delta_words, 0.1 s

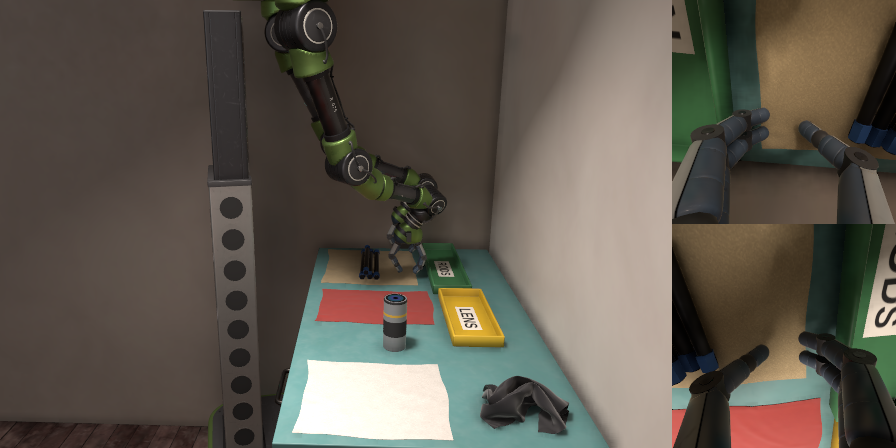R 227 659 1717, 2 100 0, 100 -2 -5, 32, tips 0 -25 145, 12 24 147, -12 24 146. L 238 658 1917, 2 100 0, -100 2 5, 32, tips 0 25 145, 12 -24 146, -12 -24 147. Base. Camera 1491, 0 28 96, 100 1 0

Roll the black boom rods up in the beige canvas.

R down 1 tipaway 0 open 1t500500500i500499500m500501500 L right 1 down 2 tipaway 0 close 1t500500500i500500500m500500500 B500500500
